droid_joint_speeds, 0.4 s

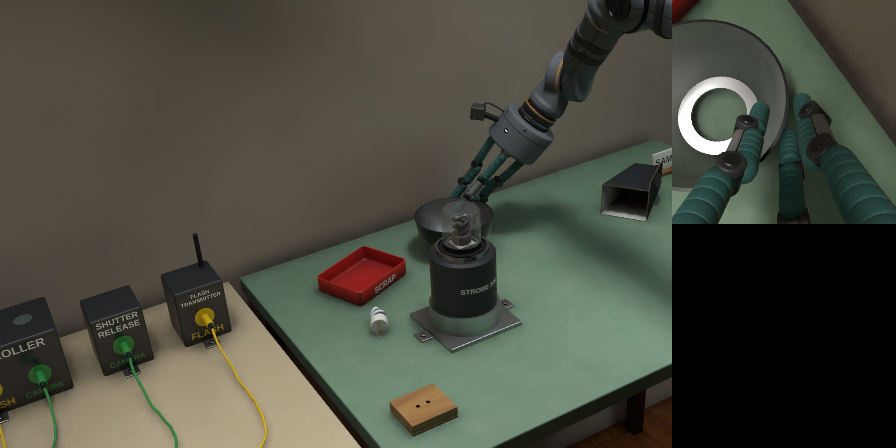R joints -10 16 78 64 55 43 7, 782 132 862, 36 51 -78, 89 7 46, 26. Torso joints 847. Camera -377 886 1538, 82 -35 -45, -44 -89 -10

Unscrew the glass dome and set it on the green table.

[-0.12, 0.13, -0.57, 0.61, -0.04, -0.07, 0.20, 0.49, 0.000]
